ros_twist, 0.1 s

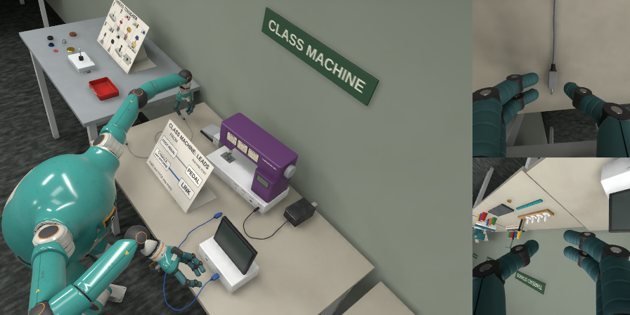R 571 -236 294, 81 0 -58, -17 96 -24, 31, tips 0 -25 145, 12 23 147, -12 23 147. L 215 823 44, 0 1 -100, -78 -63 -1, 31, tips 0 25 145, 12 -24 146, -12 -24 146. Base. Camera 661 -821 1418, -5 71 -70, 97 20 13

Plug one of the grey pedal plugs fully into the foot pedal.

right_twist: {linear: {x: 0.000, y: 0.000, z: 0.000}, angular: {x: 0.00, y: 0.00, z: 0.00}}
right_gripper: {position: 0.031}
right_thumb: {thumb_x: 0.000, thumb_y: 0.000, thumb_z: 0.000}
right_index: {index_x: 0.000, index_y: 0.000, index_z: 0.000}
right_middle: {middle_x: 0.000, middle_y: 0.000, middle_z: 0.000}
left_twist: {linear: {x: 0.001, y: -0.009, z: -0.022}, angular: {x: 0.00, y: 0.00, z: 0.00}}
left_gripper: {position: 0.032}
left_thumb: {thumb_x: 0.000, thumb_y: 0.000, thumb_z: 0.000}
left_index: {index_x: 0.000, index_y: 0.000, index_z: 0.000}
left_middle: {middle_x: 0.000, middle_y: 0.000, middle_z: 0.000}
cmd_vel: {linear: {x: 0.000, y: 0.000}, angular: {z: 0.00}}
